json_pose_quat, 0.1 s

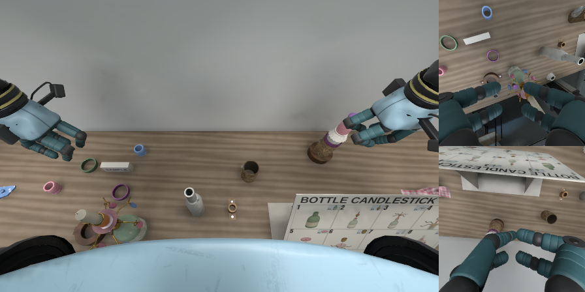R 333 -319 331, 0 0 -100, -9 100 0, 0, tips 1 1 132, 19 13 106, -19 13 106, -19 -13 105. L 311 330 306, -18 -20 -96, -25 -94 24, 28, tips 18 22 109, 19 -22 109, -19 -22 109, -19 22 109. Base. Head 0 60. Camera 118 0 680, 50 0 -87, 0 -100 0
{"right": {"position": [0.333, -0.319, 0.331], "rotation": [0.002, -0.045, 0.999, 0.000], "gripper": 0.000, "thumb": [0.001, 0.001, 0.132], "index": [0.019, 0.013, 0.106], "middle": [-0.019, 0.013, 0.106], "ring": [-0.019, -0.013, 0.105]}, "left": {"position": [0.311, 0.330, 0.306], "rotation": [0.112, 0.981, -0.138, -0.074], "gripper": 0.028, "thumb": [0.018, 0.022, 0.109], "index": [0.019, -0.022, 0.109], "middle": [-0.019, -0.022, 0.109], "ring": [-0.019, 0.022, 0.109]}, "base": [0.000, 0.000, 0.000], "head": [0.001, 1.050]}

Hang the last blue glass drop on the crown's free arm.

{"right": {"thumb": [0.001, 0.000, 0.133]}, "left": {"position": [0.326, 0.323, 0.324], "rotation": [0.031, 0.999, -0.016, -0.020], "middle": [-0.019, -0.022, 0.108]}, "head": [0.001, 1.049]}
